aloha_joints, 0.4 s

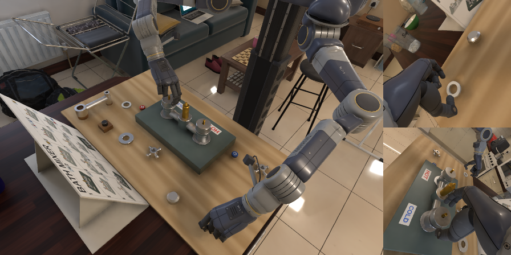R joints 46 88 -92 95 111 -56 -39, 468 -85 145, 1 2 -100, 17 98 2, 61, tips 15 8 124, 24 84 125, 6 85 125, -10 40 64, -21 39 58. L joints 45 77 -95 47 107 -45 -38, 662 327 40, 1 -1 -100, -87 50 -1, 27, tips 16 -18 106, 16 -76 108, 6 -44 74, -10 -40 66, -21 -39 59. Torso joints 650. Base. Camera 938 414 713, -53 -43 -73, -68 72 7
[0.792, 1.352, -1.654, 0.824, 1.861, -0.794, -0.665, 0.28, 0.016, -0.018, 0.106, 0.016, -0.076, 0.108, 0.006, -0.044, 0.074, -0.010, -0.040, 0.066, -0.021, -0.039, 0.059, 0.809, 1.542, -1.613, 1.650, 1.932, -0.975, -0.687, 0.64, 0.015, 0.008, 0.124, 0.024, 0.084, 0.125, 0.006, 0.085, 0.125, -0.010, 0.040, 0.064, -0.021, 0.039, 0.058, 0.650, 0.000, 0.000, 0.000]

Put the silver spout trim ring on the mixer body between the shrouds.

[0.793, 1.356, -1.654, 0.827, 1.862, -0.796, -0.662, 0.28, 0.017, -0.018, 0.106, 0.016, -0.076, 0.107, 0.006, -0.044, 0.074, -0.010, -0.040, 0.066, -0.021, -0.039, 0.059, 0.807, 1.598, -1.573, 1.649, 1.983, -1.009, -0.673, 0.64, 0.016, 0.008, 0.124, 0.024, 0.085, 0.125, 0.006, 0.085, 0.125, -0.010, 0.041, 0.066, -0.021, 0.039, 0.059, 0.648, 0.000, 0.000, 0.000]
